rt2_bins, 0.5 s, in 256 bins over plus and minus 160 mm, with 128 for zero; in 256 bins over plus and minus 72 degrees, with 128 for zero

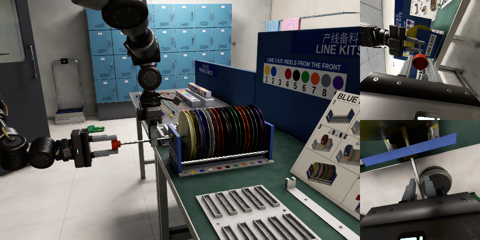R 543 -4 96, 0 0 -100, -26 -97 0, 24. L 422 29 99, 97 -26 0, 0 0 -100, 35. Base. Camera 210 -798 413, 46 84 -28, 87 -49 -3

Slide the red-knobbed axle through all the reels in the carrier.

0 117 96 169 128 128 128 200 146 124 129 128 128 128 183 128 128 128
